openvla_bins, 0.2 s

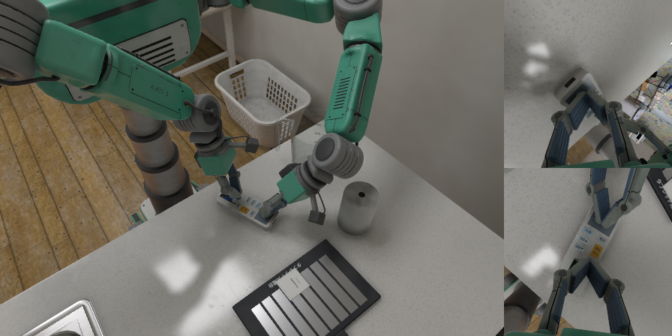R -37 56 830, 33 75 58, -29 66 -69, 0. L 32 97 821, -61 55 56, -63 8 -77, 0. Base. Camera 729, -5 -64 -77

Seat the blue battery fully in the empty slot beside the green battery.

131 129 128 102 78 95 0 128 130 130 128 128 128 0 128 128 128
